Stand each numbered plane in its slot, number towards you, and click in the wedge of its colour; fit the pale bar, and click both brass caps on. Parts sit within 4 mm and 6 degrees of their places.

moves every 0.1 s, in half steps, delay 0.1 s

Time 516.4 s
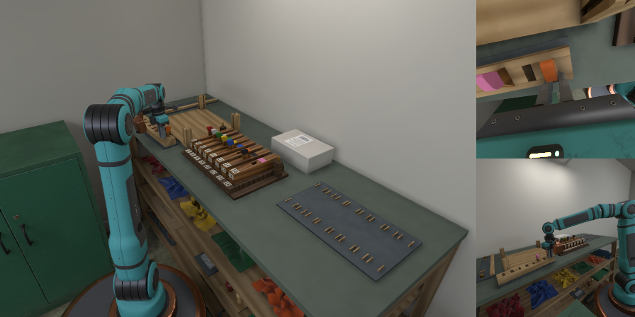C531 R408672599503600503562500422014

R500530500506500492500
R502530501507500490500
R502530501507500490500
R502530501506500492500
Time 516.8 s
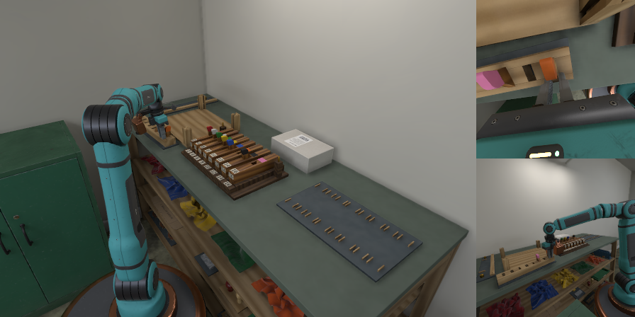C531 R408672599507600506562500422014

R502530501506500492500
R502530501506500492500
R502530501508500491500
R502530501507500490500
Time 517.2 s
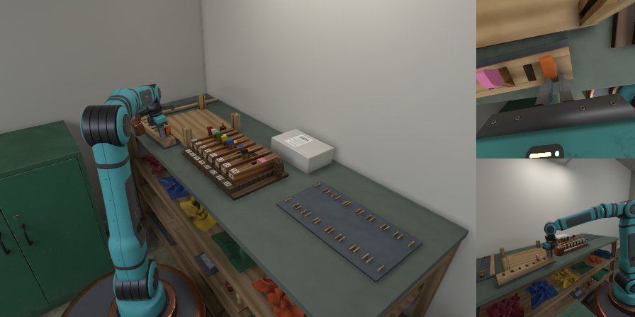C531 R408672599511599509562500422014

R502530501506500492500
R502530501506500492500
R502530501506500492500
R504530502506500492500
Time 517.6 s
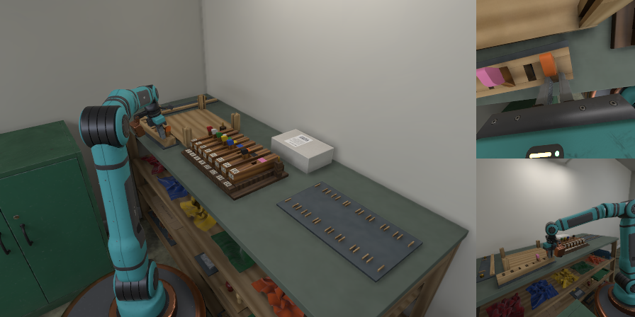C531 R408672599515598512562500422014

R504530502506500492500
R504528502506500492500
R504528502506500492500
R504528502506500492500
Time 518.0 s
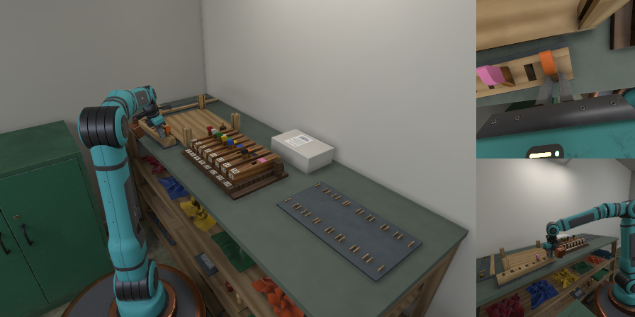C531 R408672599519597515562500422014

R504528502506500492500
R504528502506500492500
R504528502506500492500
R504528502506500492500
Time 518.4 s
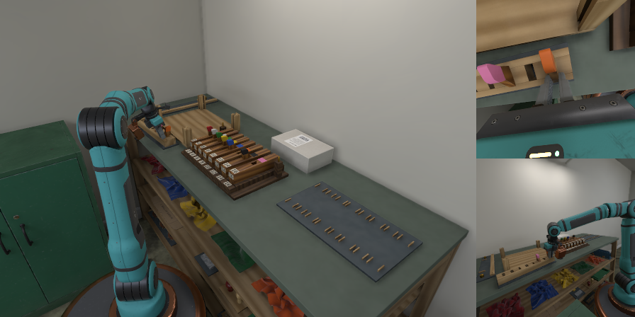C531 R408672599522596518562500422014

R504528502506500492500
R504528502506500492500
R504528502506500492500
R506528502506500492500
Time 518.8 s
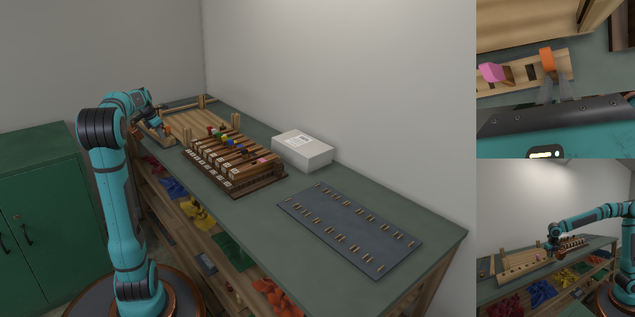C531 R408671599526594521562500422014

R506528502506500492500
R506528502505500493500
R506528502505500493500
hold
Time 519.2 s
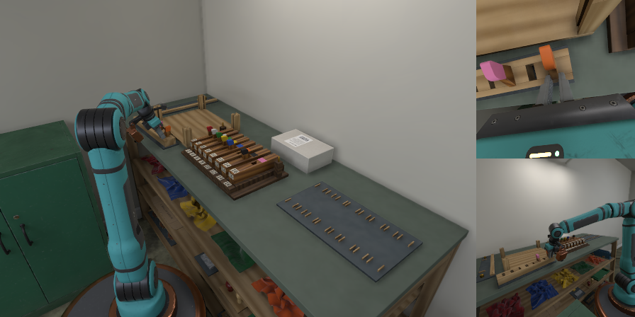C531 R407671599530592524562500422014

hold
hold
R504514502491502511510
R502500501482502523507
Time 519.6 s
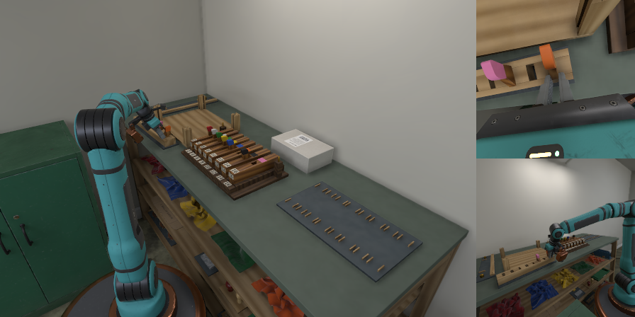C531 R407671599532591526562500422014

R500498500473500532500
R500498500472500536500
R500498496472500536500
R500498496474500535500
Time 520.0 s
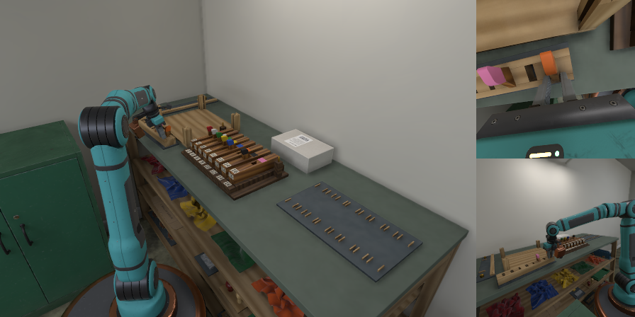C531 R408672599516598512562500422021

R499498497484500523500
R499498497491500511500
R499496497
hold
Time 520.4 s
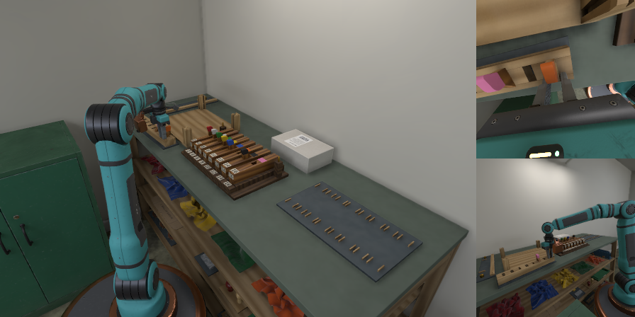C531 R408672599501600500562500421021

hold
hold
R499516497
R499530497
R501530498503500499500
